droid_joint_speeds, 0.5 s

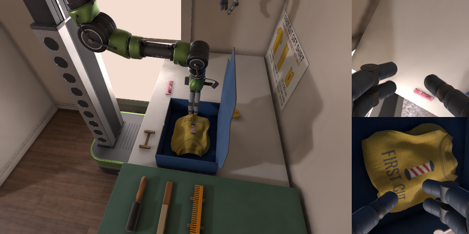R joints 0 9 78 15 -87 89, 519 -251 116, 0 -43 -90, 0 -90 43, 26, tips 0 -22 146, 12 21 146, -12 21 147. L joints 8 27 87 38 -101 127, 614 224 332, -14 -2 -99, 50 -87 -5, 30, tips 0 24 146, 12 -23 147, -12 -22 146. Torso joints 829. Base. Camera 551 -815 730, -12 64 -76, 99 17 -2

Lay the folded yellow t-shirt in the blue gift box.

[0.07, -0.01, 0.11, 0.14, -0.11, -0.04, 0.79, 0.000, 0.000, 0.000, 0.000, 0.000, 0.000, 0.000, 0.000, 0.000, 0.00, 0.00, 0.00, 0.00, 0.00, 0.00, 0.76, 0.000, 0.000, 0.000, 0.000, 0.000, 0.000, 0.000, 0.000, 0.000, 0.000, 0.000, 0.000, 0.000]
